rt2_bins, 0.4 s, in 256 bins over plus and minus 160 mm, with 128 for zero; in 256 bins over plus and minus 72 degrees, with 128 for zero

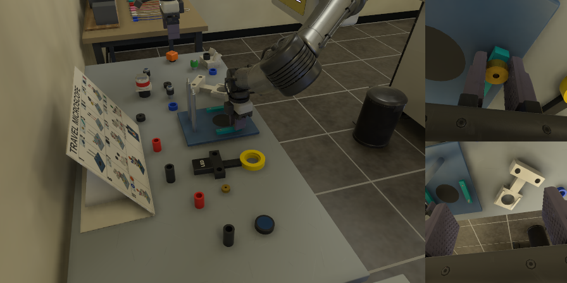R 489 -84 296, 0 0 -100, 0 -100 0, 94. L 326 186 46, 0 -1 -100, -21 98 -1, 23. Base. Camera 645 1016 694, -21 -74 -64, -96 27 -1

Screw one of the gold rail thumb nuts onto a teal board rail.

0 128 128 128 128 128 128 0 128 128 128 128 127 49 201 128 128 128
